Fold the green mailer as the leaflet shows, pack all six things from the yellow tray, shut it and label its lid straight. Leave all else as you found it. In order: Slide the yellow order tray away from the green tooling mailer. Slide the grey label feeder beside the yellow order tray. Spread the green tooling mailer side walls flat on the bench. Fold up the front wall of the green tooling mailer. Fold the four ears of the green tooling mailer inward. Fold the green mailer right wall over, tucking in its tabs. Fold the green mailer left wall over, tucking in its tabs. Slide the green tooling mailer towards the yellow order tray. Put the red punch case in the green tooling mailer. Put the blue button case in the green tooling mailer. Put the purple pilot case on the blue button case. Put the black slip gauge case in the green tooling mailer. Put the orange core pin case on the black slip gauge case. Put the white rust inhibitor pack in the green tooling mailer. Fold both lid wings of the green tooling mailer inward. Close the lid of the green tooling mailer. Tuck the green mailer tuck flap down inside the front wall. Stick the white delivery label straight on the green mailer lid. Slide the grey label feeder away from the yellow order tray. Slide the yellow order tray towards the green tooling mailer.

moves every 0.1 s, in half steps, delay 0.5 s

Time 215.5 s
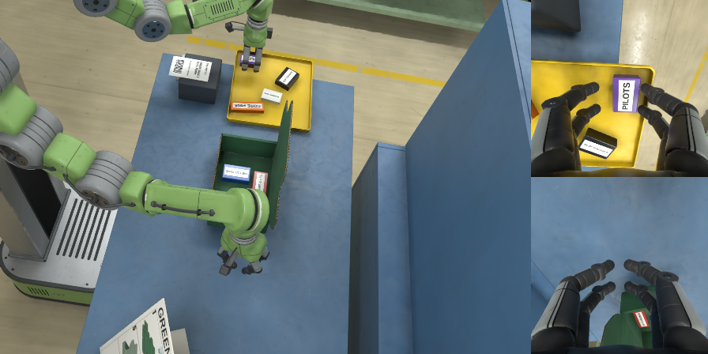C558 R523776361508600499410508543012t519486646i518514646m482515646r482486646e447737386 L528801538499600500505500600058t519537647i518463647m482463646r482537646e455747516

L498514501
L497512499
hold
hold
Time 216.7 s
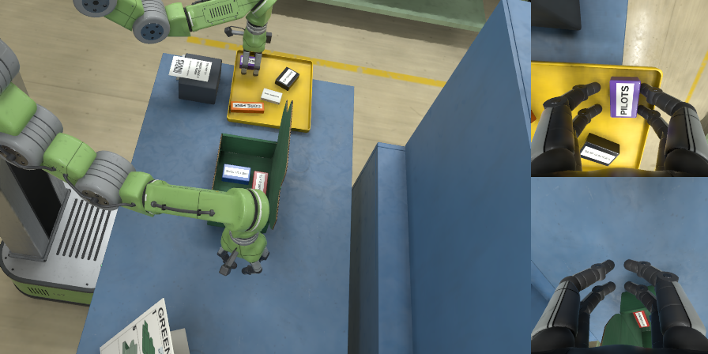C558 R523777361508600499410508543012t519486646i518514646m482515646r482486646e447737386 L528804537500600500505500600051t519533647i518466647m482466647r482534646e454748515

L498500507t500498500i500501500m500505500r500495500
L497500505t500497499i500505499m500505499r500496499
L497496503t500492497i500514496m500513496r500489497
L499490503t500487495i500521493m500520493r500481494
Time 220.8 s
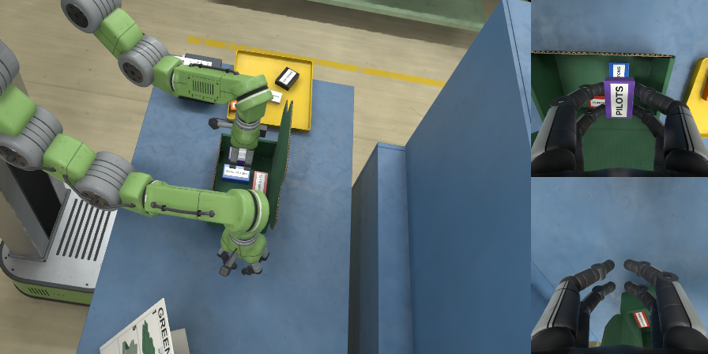C558 R523777361508600499410508543012t519486646i518514646m482515646r482486646e447737386 L521782436500600500510500600035t519525646i518474646m482475646r482525646e457741473

L498528501
L496548501
L496562501
L496560501
L498546501
L499528503
L497514503
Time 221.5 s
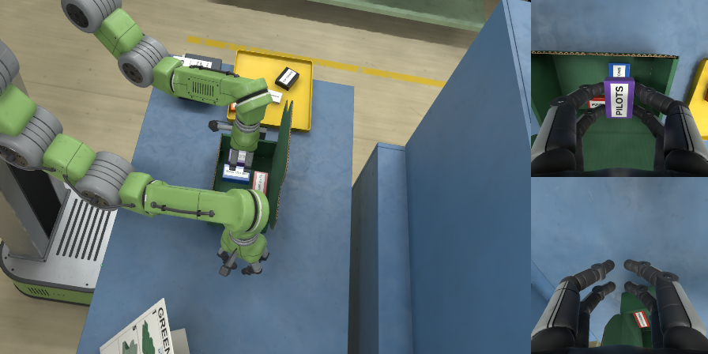C558 R523777361508600499410508543012t519486646i518514646m482515646r482486646e447737386 L521785435500600500510500600035t519525646i518474646m482475646r482525646e456742473

L497504503
hold
hold
L499496503t500490498i500515496m500515496r500485496
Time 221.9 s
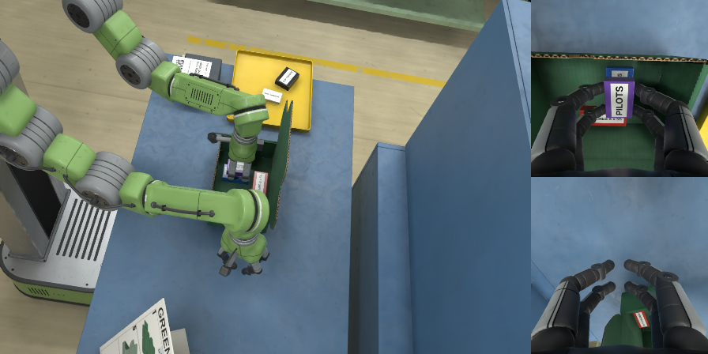C558 R523777361508600499410508543012t519486646i518514646m482515646r482486646e447737386 L521797435500600500510500600035t519525646i518474646m482475646r482525646e455745474

L499494503t500497499i500505499m500505499r500495499
L499492503t500501500i500499500m500499500r500501500
L499488503t500501500i500499500m500499500r500501500
L499472503t500501500i500498500m500498500r500501500
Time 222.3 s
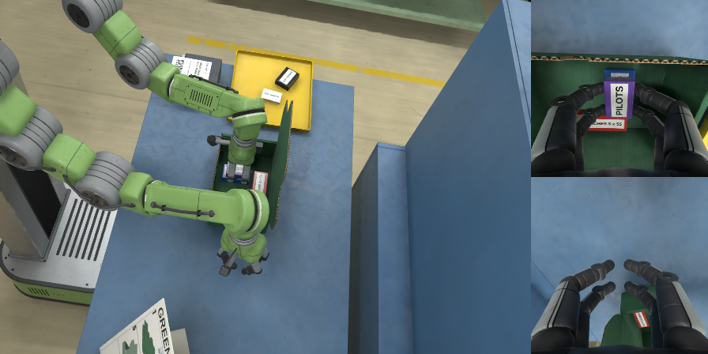C558 R523777361508600499410508543012t519486646i518514646m482515646r482486646e447737386 L521799435500600500510500600035t519525646i518474646m482475646r482525646e454745474

L498452507t500502500i500498500m500498500r500502500
L500436525t500506500i500495500m500495500r500506500
L503430546501498502500t500511500i500490500m500489500r500511500
L507442571501490502500t500515500i500485500m500485500r500515500
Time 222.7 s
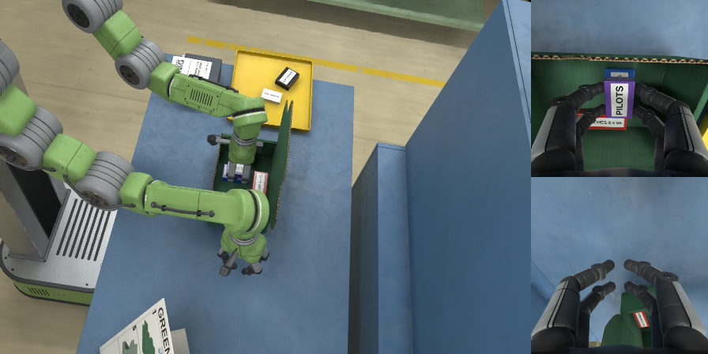C558 R523777361508600499410508543012t519486646i518514646m482515646r482486646e447737386 L521798435500600500510500600038t519526646i518473647m482473646r482527647e454745474

L513458595500482500500t500513500i500487500m500487500r500513500
L517476613500470500500i500492500
L520490622500462500500
L528500621499458498500
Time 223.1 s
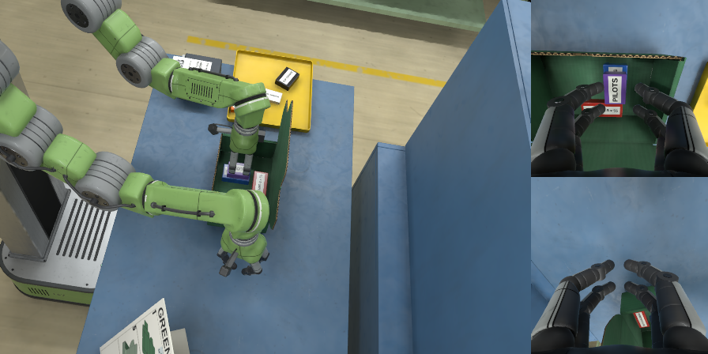C558 R523777361508600499410508543012t519486646i518514646m482515646r482486646e447737386 L521788439501600500509500600046t519531646i518469647m482469646r482531647e455744475

L536504619501456497500
Re502500499 L547508615501454497500e525486544
L556510610499454498500
L561512606499456498500
